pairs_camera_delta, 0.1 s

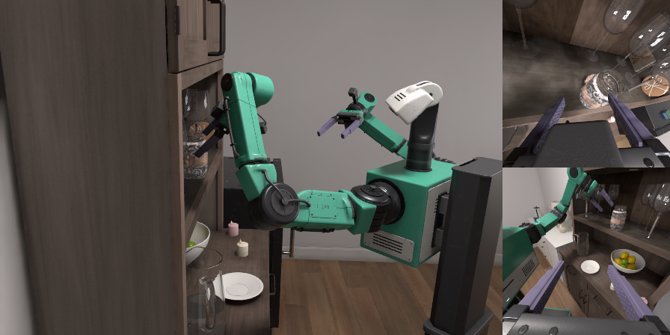R 267 -112 1420, -63 52 -58, -73 -14 67, 80. L -128 -68 1147, -61 50 61, 15 -69 71, 80. Camera 700, 2 -96 -27

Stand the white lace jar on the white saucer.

R: position x=+0 y=+0 z=+0 rotation rx=+0.0 ry=+0.0 rz=+0.0 | L: position x=+3 y=-3 z=+12 rotation rx=-7.0 ry=+3.5 rz=+5.4
